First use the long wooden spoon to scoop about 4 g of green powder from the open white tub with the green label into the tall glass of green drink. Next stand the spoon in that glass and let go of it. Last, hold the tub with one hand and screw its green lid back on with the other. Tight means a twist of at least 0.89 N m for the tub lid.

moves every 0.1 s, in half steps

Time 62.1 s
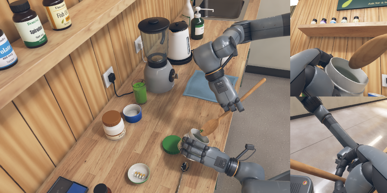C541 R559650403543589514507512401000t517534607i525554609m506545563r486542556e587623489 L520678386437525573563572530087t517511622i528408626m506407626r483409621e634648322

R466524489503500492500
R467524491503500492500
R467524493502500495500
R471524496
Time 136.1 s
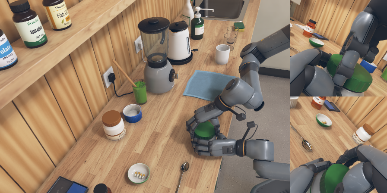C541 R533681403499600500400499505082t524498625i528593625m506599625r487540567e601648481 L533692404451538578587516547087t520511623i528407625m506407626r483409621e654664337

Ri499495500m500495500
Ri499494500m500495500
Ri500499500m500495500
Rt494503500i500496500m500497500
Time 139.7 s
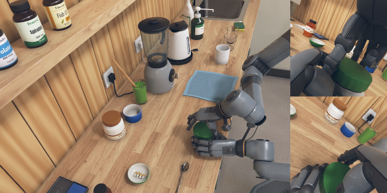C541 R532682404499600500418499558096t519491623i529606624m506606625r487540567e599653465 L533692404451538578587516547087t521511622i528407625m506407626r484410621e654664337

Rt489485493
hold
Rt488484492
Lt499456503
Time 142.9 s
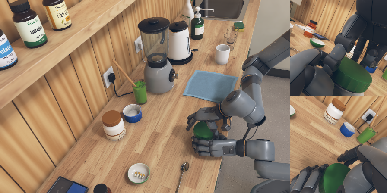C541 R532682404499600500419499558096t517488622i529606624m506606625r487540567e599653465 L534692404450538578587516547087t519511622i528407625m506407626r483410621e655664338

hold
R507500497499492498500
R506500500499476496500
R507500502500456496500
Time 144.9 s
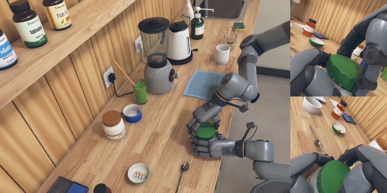C541 R533681404499600500403499475081t517498624i528596624m506596625r487540567e602642489 L533691404452538579588515546087t519511622i528407625m506407626r483409621e653663335

Rt502542497i498475501m500478498
R500502500501502497500r500500497
R500504500501520497500t503541496i498474500m500478497r500500497
R500504500500540500500r500500497
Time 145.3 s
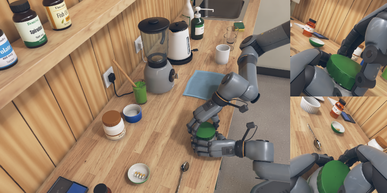C541 R533681404500600500402499481078t515501624i528595625m506595625r487540563e602643488 L533692404452538579588515546087t520511622i528407625m506407626r483409621e653663335

R500504500500550500500t505540496m500477497r500500497
R500504500502550499500
R501502502502532499500t506541496i498476500r500501497
R501502502
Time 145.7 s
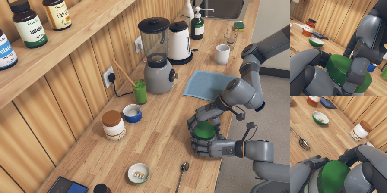C541 R533681404499600500401499510078t514501624i528594625m506595624r487540560e602649480 L533692404452538579588515545087t519511622i528407625m506407626r483409621e653663335

hold
Rt506541496r500501499 Lt503457503
hold
R500502500502510499500
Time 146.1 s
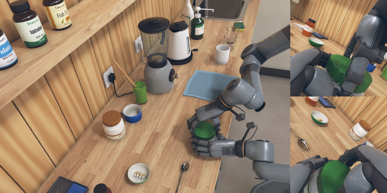C541 R534681404499600500401499512078t515501624i528594625m506595624r487542557e602649480 L533692404453538579588515545087t520511622i528407625m506407626r483409621e652663335

R500502500500520500500t506541496r500501499e494504483
R500502500500530500500
R501502502500536500500
R500502500500540500500
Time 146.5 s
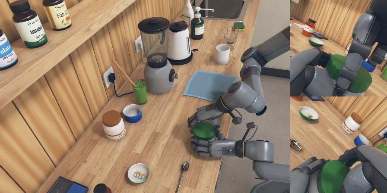C541 R534681404499600500404499528078t516500624i528594625m506595624r486543557e601651475 L533692404452538579588515545087t520511622i528407625m506407626r483410621e652663334

R500502500500540500500
R500502500500534500500
R500502500500524500500
R501500502502514499500
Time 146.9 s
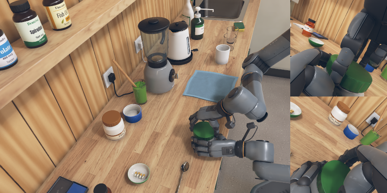C541 R534681404499600500415500553078t516500624i528594625m506595624r486543557e600653467 L533692404453538579588515545087t520511622i528407625m506407626r484410621e652663334

hold
hold
Rt504531499i498481501m500483499
R500502500t501511501i499494501m500494500
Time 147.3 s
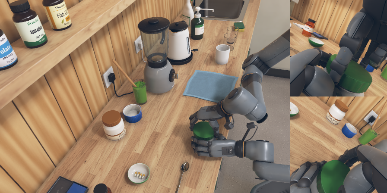C541 R534681404500600500416499554078t517500624i528595625m506595624r486543557e600653467 L533692404453538579588515545087t520511622i528407625m506407626r484410621e652663334

Rt500499500i500501500m500501500
Rt500499500i500501500m500501500
Rt500498500i500501500m500501500
Rt500497500i500502500m500502500
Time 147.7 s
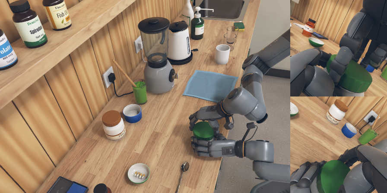C541 R534681404500600501416499555082t516499624i528597624m506597624r486543557e600653466 L533692404452538579588515545087t520511622i528407625m506407626r484410621e652663334

Rt500493499i501506500m500506500r500499502
Rt500487497m500509500r500499505
R500502500t501485496i500505499m500507500r500498506
Rt501483495r500498506
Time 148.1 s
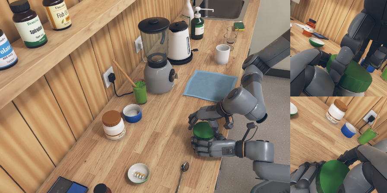C541 R533681405500600501416499555091t517497624i529603624m506605625r487541561e600653466 L533692403452538579588515546087t521511622i528407625m506407626r484410621e653663335

Rt500482494r500499505
Rt500482494i500501500
Rr500500502
hold
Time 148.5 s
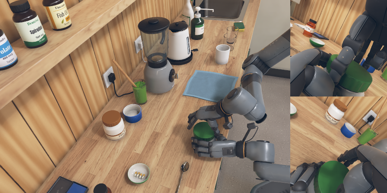C541 R533681405499600501417499555096t518493623i529606624m506606625r487540566e600653467 L533692403452538579587515546087t521511622i528407625m506407626r484410621e653663334

Rr500500501
hold
Rt499486495
hold
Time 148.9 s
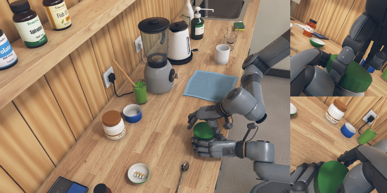C541 R533681405499600501417499555096t518493623i529605624m506606625r487540567e600653467 L533692403452538579587515546087t521511622i528407625m506407626r484410621e653663334

Rt498486495
hold
hold
Rt498487496 Lt500457503r500507500
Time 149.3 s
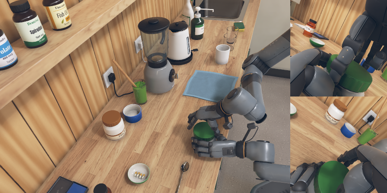C541 R533681405499600501417499555096t518493623i529605624m506606625r487540567e600653467 L533692403452538579587515546087t521511622i528407625m506407626r484410621e653663334

hold
hold
Rt499487496
hold
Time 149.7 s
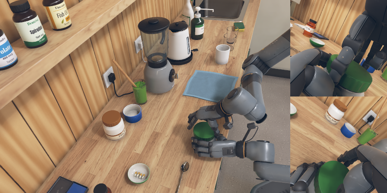C541 R533681405499600501417499555096t518493623i529605624m506606625r487540567e600653467 L533692403452538579587515546087t521511622i528407625m506407626r484410621e653663334

Rt499486495
hold
Rt498484494
Rt498483493
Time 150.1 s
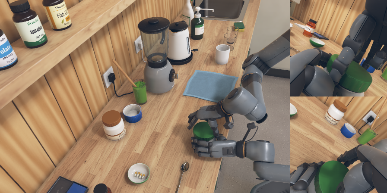C541 R533681405499600501417499555095t518494624i529605624m506606625r487540567e600653467 L533691403452538579587515546087t521511623i528407625m506407626r484410620e653663335

Rt498482493
Rt498481492
Rt498480492
Rt498479491
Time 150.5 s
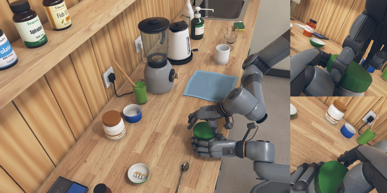C541 R533681405499600501417498555096t518494624i529605624m506606625r487540567e600653467 L533691403452538579587515546087t521510623i528407625m506407626r484410620e653663335

Rt498478491
Rt498478490
Rt498477490
hold
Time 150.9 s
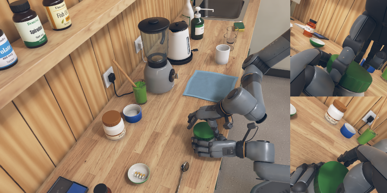C541 R533681405499600501417498555096t518492623i529605624m506606625r487540567e600653467 L533692403452538579587515546087t521511623i528407625m506407626r484410621e653663334

Rt498477490 Lt499457503
Rt497477489
hold
Rt497477489
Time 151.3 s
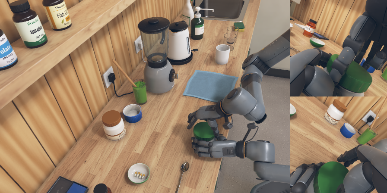C541 R533681405499600501417498556096t518491623i529605624m506606625r487540567e600653467 L534692403452538579587515546087t520511622i528407625m506407626r484410620e653663334

hold
hold
Rt497476489
hold
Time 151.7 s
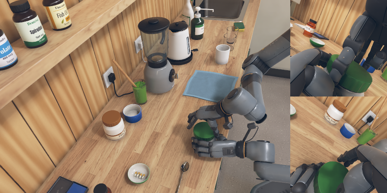C541 R533681405498600501417498556096t517491623i529605624m506606625r487540567e600653467 L534691403452538579587515546087t520511622i528407625m506407626r484410620e653663334

Rt497476488
Rt497476488
hold
Rt497476488
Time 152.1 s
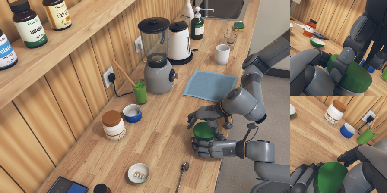C541 R533681405498600501417498556096t517490623i529605624m506606625r487540567e600653467 L534691403452538579587515546087t520511622i528407625m506407626r484410620e653663334

R506502493497496497500
R506502493497480497500t497475488
R506502493499462496500e500488540
R507502495500440496500e503476563
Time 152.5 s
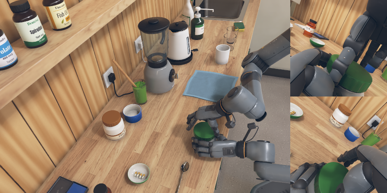C541 R532681404498600501411498545096t521490623i529605624m506606625r487540567e600652471 L534692403451538579587515546087t520511622i528407625m506407626r484410620e654664335

R508502499500422496500t493475488
R511504500500412496500t490475487
R509504501499414496500t491481490
R500498500497430499500t500506502
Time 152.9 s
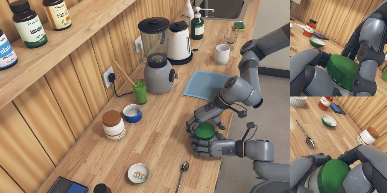C541 R533682404500600501401500488096t514472615i529605624m506606625r487540567e602645486 L533691404451538579587515546087t520511622i528407625m506407626r484410620e653663336

R499498498497448499500t503516507m500497500
R499498498498472501500t503519509m500495500
Rt502513505m500495500
R500500500500498500500t501510503m500495500
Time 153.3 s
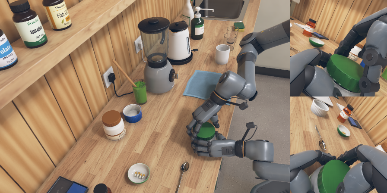C541 R533681404499600500406499465096t517489622i529606624m506602624r487540567e602641491 L533691404452538579587515546087t520511622i528407625m506407626r484410620e653663335

R500500500t500506501m500495500
Rt500500501m500495500
Rm500495500
Rt500507502i500496501m500497500
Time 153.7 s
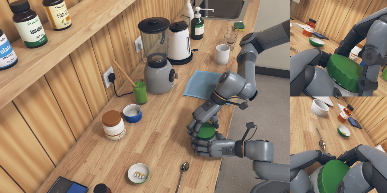C541 R533681404499600500406499465094t517491623i529606623m506597624r487540567e602641491 L533691404452538579588515546087t520511622i528407625m506407626r484410620e653663335

R500500500500502500500t500508502m500497500r500500498
R502500499500510500500t500510502i500494502m500494500
R502500499500522500500t500508501i500493502m500493500r500500497
R500500500500534500500t501508501i499493502m500492500e496516478
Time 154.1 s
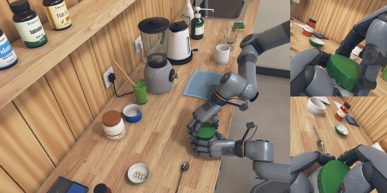C541 R534681404499600500404499472085t516498625i529603625m506597624r487540565e603642490 L533692404452538579588515546087t519511622i528407625m506407626r484410620e653663335

R500502500500544500500t502509501i500494502m500491500r500501498
R500502500500550500500t502510501m500490500
R500500500502548499500t502511501i500495501r500501499
R500500500502540499500t502512502i500493502m500489500r500500499
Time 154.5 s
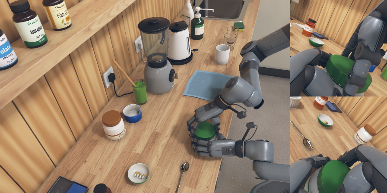C541 R533681404499600500400499506083t516499624i529601625m506596624r487541563e602647482 L533691404453538579588515545087t519511622i528407625m506407626r484410621e653663335

R500500500502530499500t502513502
R500500500500516500500t503515502m500488500r500500499
Lt502456503
Rt505518502i500492502r500500499
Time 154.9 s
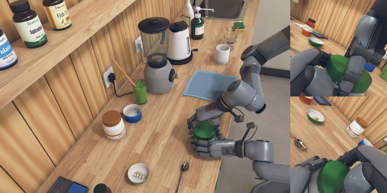C541 R533681404499600500402499518083t515498624i529601625m506595625r487541562e601649478 L533691404453538579588515545087t519511622i528407625m506407626r484410620e652663334

hold
R501500502501506497500t505520501i499491502m500487499r500500499
R500500500500524500500
R500500500500542500500t505522501i499491502m500486499e491514460
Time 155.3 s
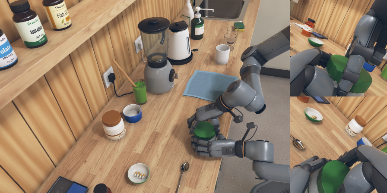C541 R533681404499600500403499525082t515499624i528600626m506595625r487541561e601650476 L533691404453538579588515545087t519511622i528407625m506407626r484410620e652663334

R502500499500550500500
R500500500500548500500t505524501i499491502m500484499r500500499 Lt503457503
R500500500500530500500t504525501i499490502
Rt504526501m499483499r500501499
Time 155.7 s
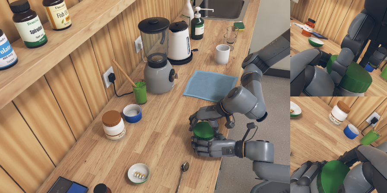C541 R534681404500600500415500552081t516500625i528600625m506595625r487541560e600653468 L533692404453538580588515545087t520511622i528407625m506408626r484410621e652663334

Rt504527500i499489502
Rt504528500i499489502m499482498
Rt503522501i499492502m500486499
Rt501507501i500498501m500495500
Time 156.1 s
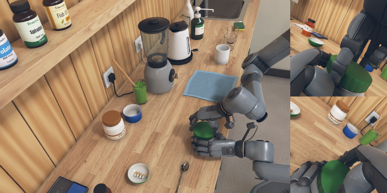C541 R534681404500600500415500553081t517500625i528599625m506595625r487542559e600653468 L533692404453538579588515545087t520511622i528407625m506408626r484410621e652663334

Rt500499500i500501500m500501500
Rt500498500m500501500
R502500499t500498500i500499500m500502500
Rt500497500i500501500m500502500
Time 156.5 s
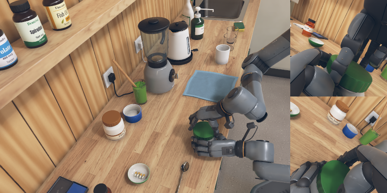C541 R534681404500600500415500553085t516499625i529603625m506597625r487542559e600653467 L533692404453538579588515545087t521511622i528407625m506408626r484410620e653663334

Rt501493498i500501499m500507500r500499501
Rt501489497i500503499m500508500r500499504
Rt501486496i500503499r500499505 Lt500456503
R502502499500500500500t501485496i500504499r500499505
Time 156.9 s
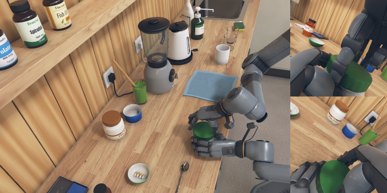C541 R533681404500600500416500553091t517497624i529604624m506605625r487541563e600653467 L533692403452538579588515546087t521511622i528407625m506408626r484410621e653663334

Rt500484495
Rt500483494i500501500r500500502
Rt500482494i500499500
Ri500499500r500500501
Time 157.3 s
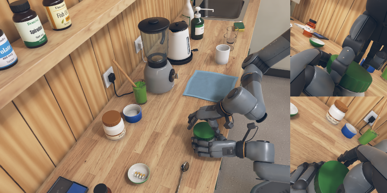C541 R533681405499600500416499554095t518494623i529606624m506606625r487540566e600653467 L533692403452538579588515546087t521511622i528407625m506408626r484410621e653663334

Rt499485495i500501500
Ri500501500 Lt499456503
Rt499484494
Rt499483493
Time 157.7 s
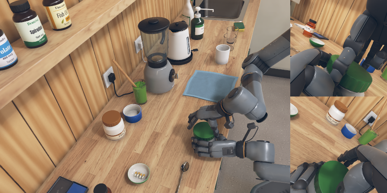C541 R533681405499600500416499554095t518494624i529606624m506606625r487540566e600653467 L533691403452538579588515546087t521511623i528407625m506407626r484410620e653663334

Rt499482492
Rt499481492
Rt498480492
Rt498479491
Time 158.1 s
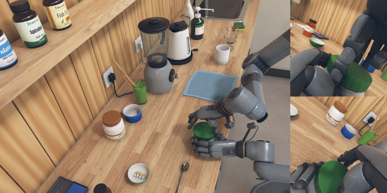C541 R533681405498600500416498554095t518494624i529605624m506606625r487540566e600653468 L533691403452538579588515546087t521510623i528407625m506407626r484410621e653663334

R502504495499496496500t498478491
R502504495499480496500t498477490
R503504497499462496500 Lt498457503
R506504498500440496500t497477490e506476562
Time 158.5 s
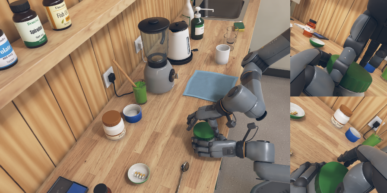C541 R533681404499600500410499543096t521492624i529605624m506606625r487540566e600652471 L534692403452538579587515546087t521511623i528407625m506407626r484410621e653664335

R506504500500422496500t494477489
R509506501500412496500t491476489
R507504502499414498500t491482491
R500498500498430501500t499509504
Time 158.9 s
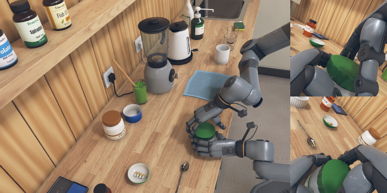C541 R533682404500600501401500486096t515472615i529605624m506606625r487540566e602644486 L533691404451538579587515546087t520511623i528407625m506407626r484410620e653663335

R499498498497450499500t502516508i500498501m500498500
R499498498499474498500t503518508i500499500m500495500
R499500498500490500500i500499500
Ri500501500m500495500
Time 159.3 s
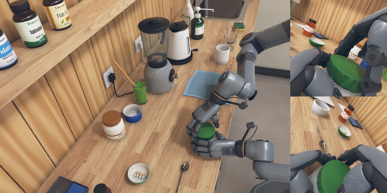C541 R533681404500600500407500463096t517489623i529606623m506602625r487540566e602640491 L533691403452538579587515546087t520511623i528407625m506407626r484410621e653663335

Rt500505501m500495500
Rt500505501m500495500
Rt500506500m500495500
Rt500505500m500501500
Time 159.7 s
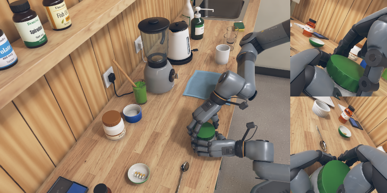C541 R533681404500600500407500463090t517496624i529607623m506597625r487540566e602640491 L533691403452538579588515546087t519511623i528407625m506407626r484410621e653663335

Rm500501500
Rt500504500
Rt500504500
R500500500t500506501i499492503m500497500
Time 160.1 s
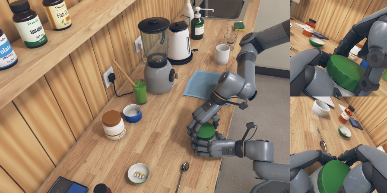C541 R533681404500600500407500463087t517500624i529607623m506598625r487540566e602640491 L533691403452538579588515546087t519510623i528407625m506407626r484410621e653663335

Rt500522501i499484504m500488500r500500498 Lt501457503
Rt501537497i498477505m500481499r500500497
R500502500500502500500t502543495i498476504m500479498
R500502500500512500500t503543494m500478498r500500497e496504495
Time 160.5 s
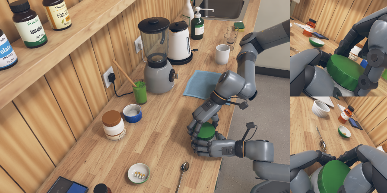C541 R533681404499600500407499463081t517502624i529603625m506597625r487540564e602641491 L533691403452538579588515546087t520510623i528407625m506407626r484410621e653663335

R500502500500526500500t503542494i498477503r500500497
R498502501502542499500i499478503
R499502503502556499500t505541494i499480502m500477497r500500497
R497502503502564499500t507542494i499484502m500476497
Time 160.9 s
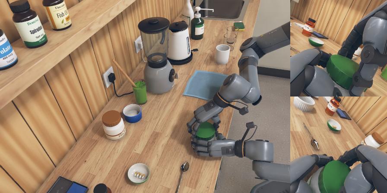C541 R534681404499600499400499491078t513503624i528597626m506597625r487540561e602645486 L533691404453538579588515545087t520511623i528407625m506407626r484410621e653663335

R498502501502564499500
R500500500502552499500t509542494i499486502r500501498e490518452
R499500503502538499500
R499500503500524500500t514542494r500501498
